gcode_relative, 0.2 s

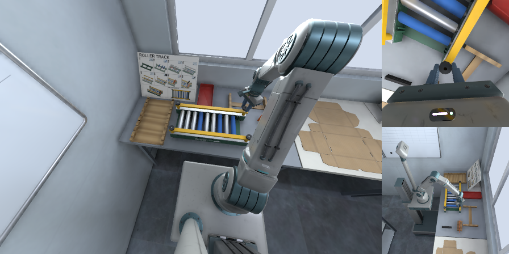R 539 -99 133, 0 0 -100, 85 52 0, 30. Base. Camera -9 160 732, 52 7 -85, 14 -99 0

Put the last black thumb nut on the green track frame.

G91 G1 X2.7 Y-4.0 Z-1.0 A0.0 B0.0 C0.0 S0.0
